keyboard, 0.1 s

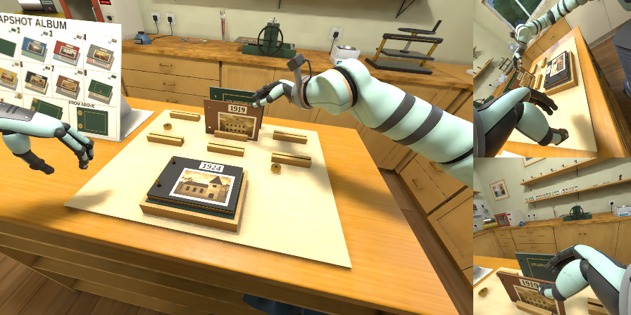R 62 200 450, -80 57 19, 22 -2 98, 24, tips 13 21 104, 20 57 105, 5 58 105. L -281 234 229, 0 100 0, -91 0 -41, 36, tips 13 -15 104, 20 -63 105, 6 -64 105. Base. Head -10 23. Camera 336, 4 66 75, 100 -6 0

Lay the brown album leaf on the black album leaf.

R> a2 f8 w1 x6 index 0 -2 0 middle 0 -2 0 L> x1
